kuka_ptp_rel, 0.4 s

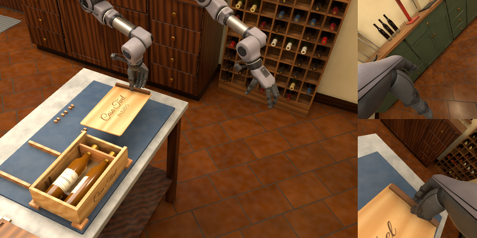R joints -34 -4 117 13 -92 -117, 134 -243 117, 11 -30 -95, -41 86 -31, 9, tips 15 32 125, 21 57 126, 5 55 125, -11 52 122, -29 51 110. L joints 29 -14 50 160 43 -167, 618 15 160, 0 0 -100, -100 0 0, 96, tips 15 12 123, 26 -105 124, 5 -106 125, -16 -106 122, -40 -102 103. Torso joints 682. Base. Camera 1063 -1147 1115, -44 59 -68, 78 63 5

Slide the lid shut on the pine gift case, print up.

R: PTP_REL {A1 4.66, A2 0.23, A3 -3.45, A4 1.62, A5 -1.45, A6 -0.27}
R: GRIP(0.0)
R: SET_middle({middle_x 0.0, middle_y 1.1, middle_z 1.1})
R: SET_ring({ring_x -0.9, ring_y -0.6, ring_z -0.6})
L: PTP_REL {A1 -0.05, A2 0.03, A3 0.09, A4 0.04, A5 0.03, A6 -0.06}
